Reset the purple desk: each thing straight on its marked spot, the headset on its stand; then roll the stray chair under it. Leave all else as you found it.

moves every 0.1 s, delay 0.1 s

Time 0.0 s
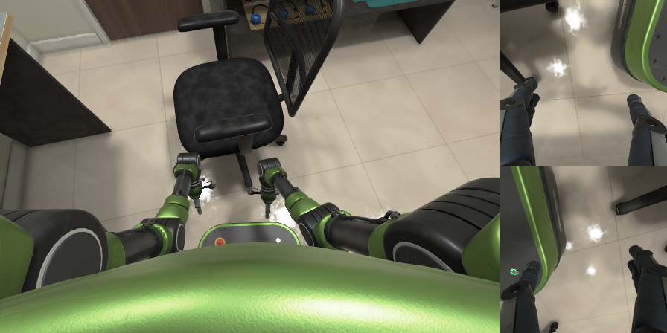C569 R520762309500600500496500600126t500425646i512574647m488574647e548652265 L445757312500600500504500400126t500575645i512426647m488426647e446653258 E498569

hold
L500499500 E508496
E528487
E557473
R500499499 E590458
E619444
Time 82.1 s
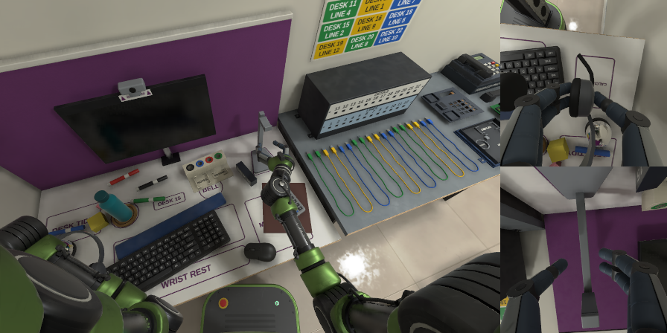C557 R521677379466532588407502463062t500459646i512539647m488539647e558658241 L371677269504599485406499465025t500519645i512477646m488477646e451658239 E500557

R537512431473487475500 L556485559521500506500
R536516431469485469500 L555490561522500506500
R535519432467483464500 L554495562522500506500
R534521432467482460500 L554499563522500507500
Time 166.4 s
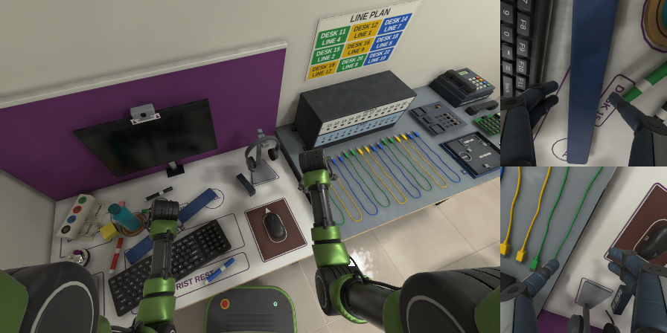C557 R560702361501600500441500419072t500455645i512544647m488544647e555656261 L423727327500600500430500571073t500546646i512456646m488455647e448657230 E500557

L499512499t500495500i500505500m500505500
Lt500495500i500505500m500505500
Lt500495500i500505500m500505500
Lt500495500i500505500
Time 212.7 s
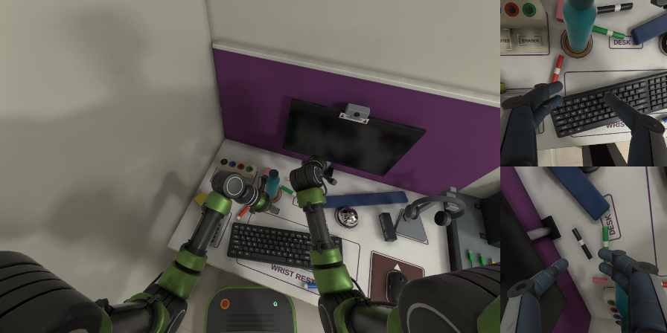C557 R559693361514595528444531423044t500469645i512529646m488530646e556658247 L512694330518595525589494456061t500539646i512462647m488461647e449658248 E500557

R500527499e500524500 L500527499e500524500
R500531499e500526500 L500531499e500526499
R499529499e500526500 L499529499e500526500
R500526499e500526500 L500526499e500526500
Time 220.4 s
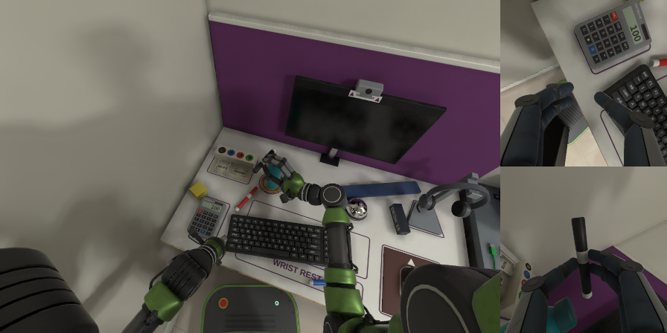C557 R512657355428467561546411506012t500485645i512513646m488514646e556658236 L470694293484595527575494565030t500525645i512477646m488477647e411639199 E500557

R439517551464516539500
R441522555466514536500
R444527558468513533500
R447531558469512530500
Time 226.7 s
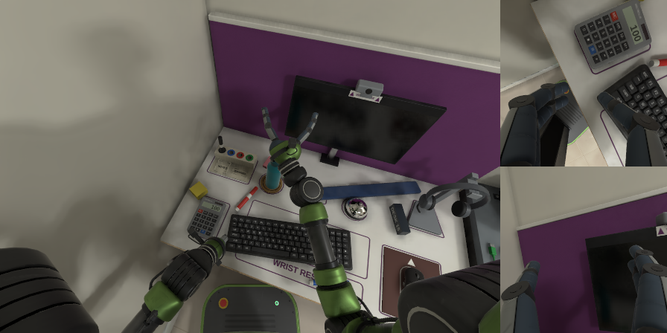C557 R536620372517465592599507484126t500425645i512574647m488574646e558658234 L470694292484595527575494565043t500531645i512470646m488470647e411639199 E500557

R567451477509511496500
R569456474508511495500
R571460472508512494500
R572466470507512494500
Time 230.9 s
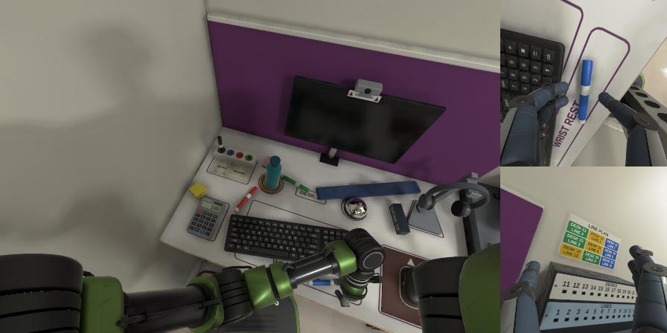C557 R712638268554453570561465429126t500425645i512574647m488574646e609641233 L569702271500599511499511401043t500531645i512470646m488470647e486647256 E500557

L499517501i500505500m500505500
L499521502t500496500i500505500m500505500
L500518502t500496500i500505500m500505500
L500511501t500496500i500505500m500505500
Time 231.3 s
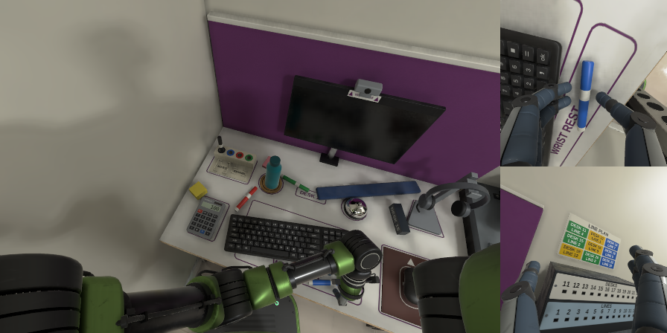C557 R712638268554453570561465429126t500425645i512574647m488574646e609641233 L569708271500599511499511401033t500526645i512476646m488476647e487647256 E500557

Lt500496500i500505500m500505500
Lt500496500i500505500m500505500
Li500505500m500505500
Lt500497501i500505500m500505500
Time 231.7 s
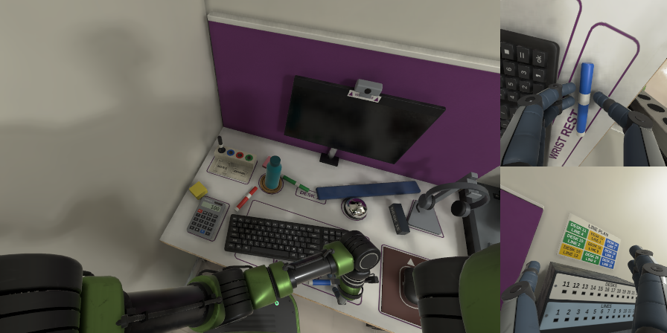C557 R712638268554453570561465429126t500425645i512574647m488574646e609641233 L569709271500599510499510401023t500522645i512481646m488481647e487647257 E500557

Lt500497501i500505500m500505500
L498503501t500497501i500505500m500505500
Lt500496500i500505500m500505500
Lt500495500i500505500m500505500
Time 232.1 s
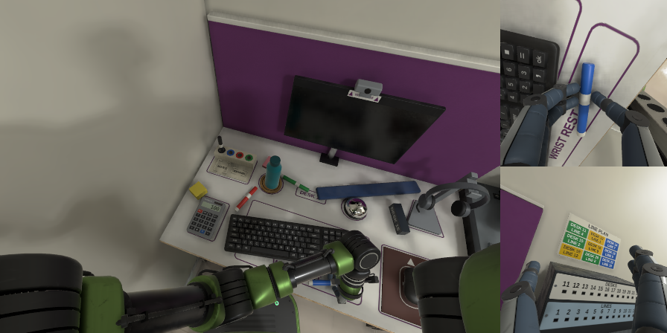C557 R712638268554453570561465429126t500425645i512574647m488574646e609641233 L569709271500599510499510401016t500519645i512486647m488486647e487647257 E500557

Lt500501500i500502500m500503500
Lt500495498i500504498m500504498
L498501501t500490496i500508496m500508496
L495488503500499499500t500485494i500511495m500511495
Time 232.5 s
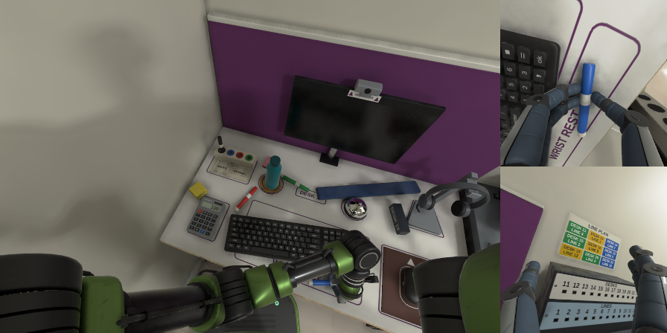C557 R712638268554453570561465429126t500425645i512574647m488574646e609641233 L569709271500599510499510401012t500518645i512489646m488489646e487647256 E500557

L490474509500497496500
L477463524499493489500
L463461539500488483500t500487495
L450465552500484479500
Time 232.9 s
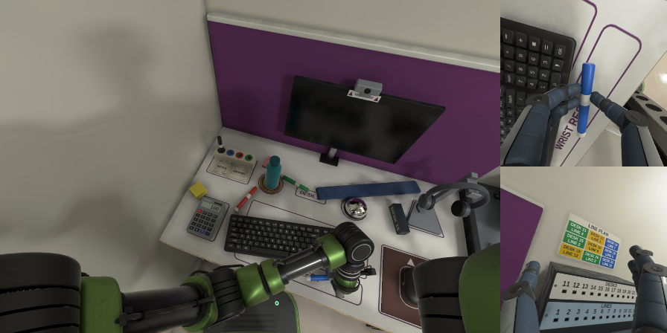C557 R712638268554453570561465429126t500425645i512574647m488574646e609641233 L563699278510599510507509401011t500517644i512489646m488489646e477651256 E500557

L445469558502482477500
L442473561503481476500
L442475562505480476500
L442477563508478476500
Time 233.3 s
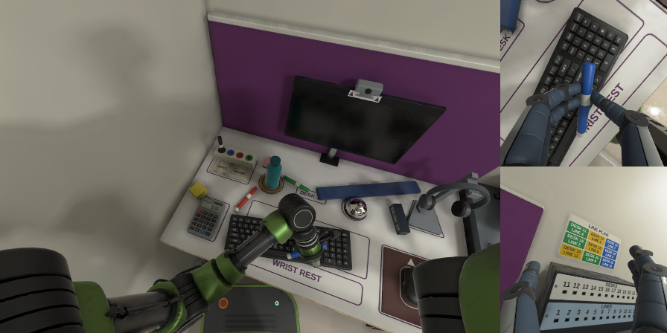C557 R712638268554453570561465429126t500425645i512574647m488574646e610640233 L545689299534592517531506405011t500517644i512489646m488489646e456657252 E500557

L442479563510476475500
L443482563514474474500
L443484563517471473500
L445486564522467472500
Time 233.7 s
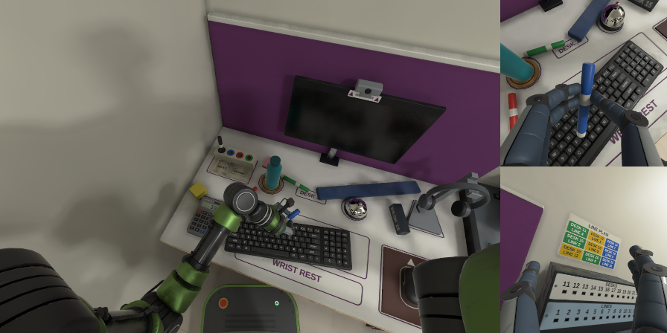C557 R712638268554453570561465429126t500425645i512574647m488574646e610640233 L526682321552575541559504419011t500517644i512489646m488489646e444658240 E500557

L447488565526463472500
L449490566530459475500
L451492567532458478500
L452493569533458483500
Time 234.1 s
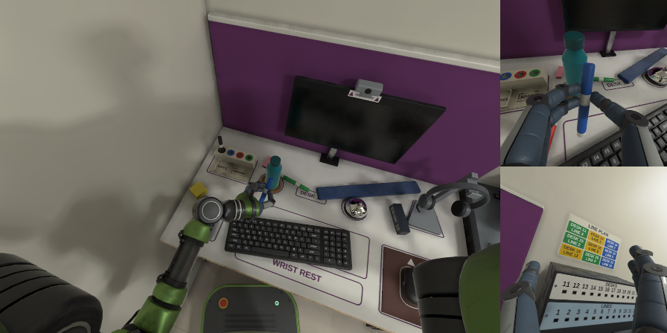C557 R713638268554453570561465429126t500425645i512574647m488574646e610640233 L509677345542539582589502454011t500517644i512489646m488489646e440656227 E500557

L453494571531461488500
L453496572526465494500
L455497572520471497500
L457498570513480499500
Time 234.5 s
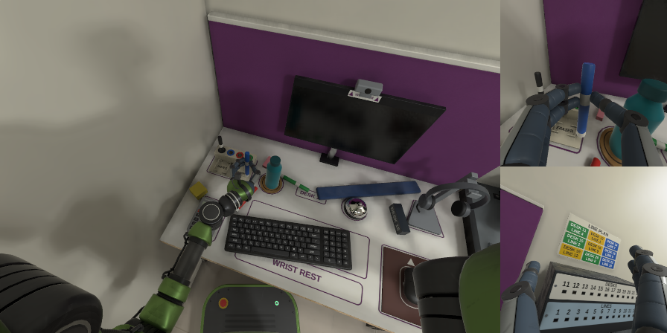C557 R713638268554453570561465429126t500425645i512574647m488574646e610640233 L495674367510508599599500490011t500517644i512489646m488489646e441657231 E500557

L460500567507488500500
L467504556
L474509543
L484514526
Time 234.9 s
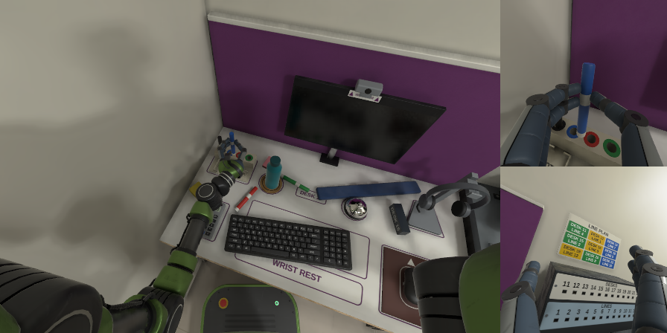C557 R712638268554453570561465429126t500425645i512574647m488574646e610640233 L482675388496499600600500504011t500517644i512489646m488489646e447658248 E500557

L491516513
L497513504499500500500
L499506500
hold
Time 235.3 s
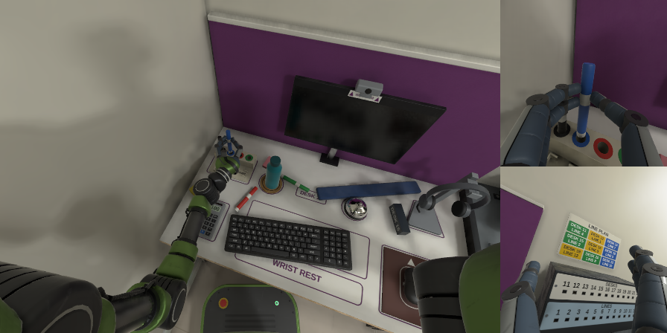C557 R713638268554453570561465429126t500425645i512574647m488574646e610640233 L479680393496500600600500504011t500517644i512489646m488489646e448657255 E500557

hold
hold
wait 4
L499501499501500500500
L499503499
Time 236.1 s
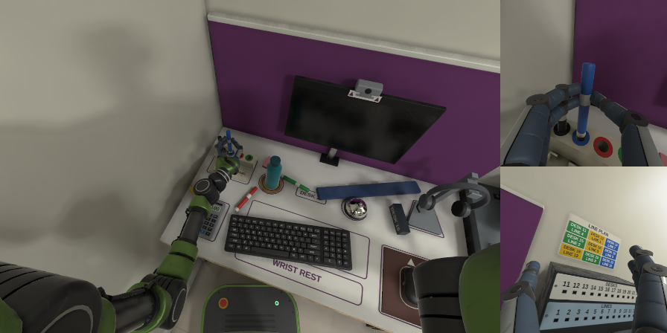C557 R713638268554453570561465429126t500425645i512574647m488574646e610640233 L479680393496500600600500504011t500517644i512489646m488489646e448657255 E500557

L499505499
L499506499
L500507499
L500507500
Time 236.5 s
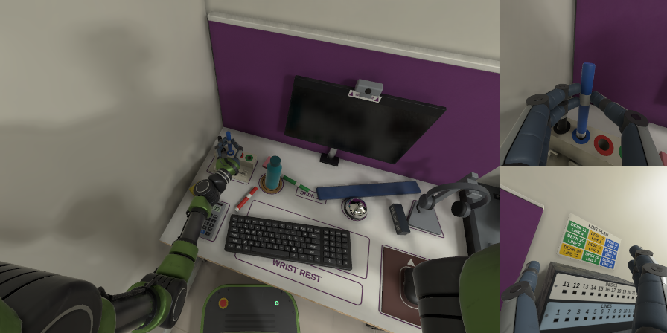C557 R713638268554453570561465429126t500425645i512574647m488574646e610640233 L479681393496499600600500504011t500517644i512489646m488489646e448657255 E500557

hold
L499502500
hold
hold
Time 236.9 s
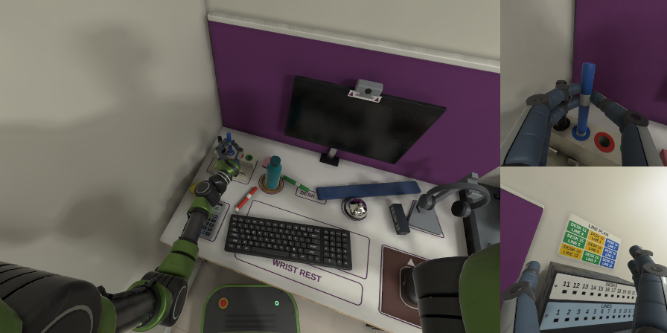C557 R713638268554453570561465429126t500425645i512574647m488574646e610640233 L479683393496499600600500504011t500517644i512489646m488489646e448657256 E500557

Lt500488496m500511495
hold
L499506499
L499515499
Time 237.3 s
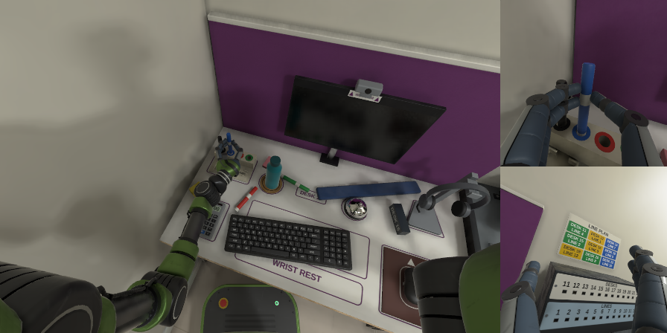C557 R713638268554453570561465429126t500425645i512574647m488574646e610640233 L479684393496499600600500504011t500517644i512489646m488489646e448657256 E500557

L499520499
L499520499
L499514499
hold
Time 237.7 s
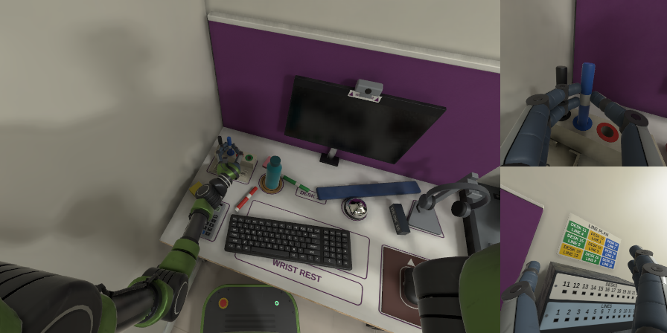C557 R713638268554453570561465429126t500425645i512574647m488574646e610640233 L479690393496499600600500504011t500517644i512489646m488489646e449657259 E500557

hold
hold
R489497510499500500500 Lt500489496i500510496m500510496
R477496523498499498500 Lt500495498i500504498m500505498
R461494540495497495500 Lt500501500i500499500m500499500
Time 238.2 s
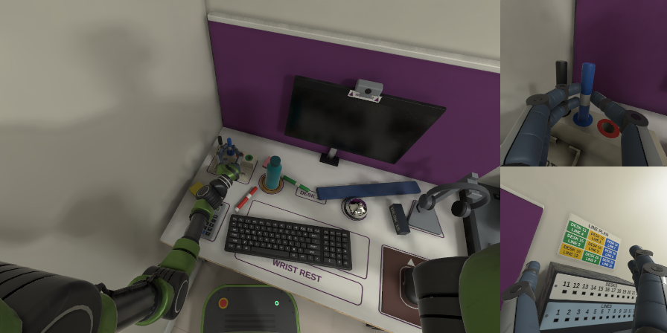C557 R712637269554453570561465429126t500425645i512574647m488574646e609641233 L479691393496499600600500504011t500517644i512489646m488489646e449656259 E500557

R451492550492494491500 Lt500502500i500498500m500498500
R443491556489492489500 Lt500503500i500497500m500497500
R441491557489492488500 Lt500503500i500496500m500496500
R439491557490491487500 Lt500503500i500496500m500496500
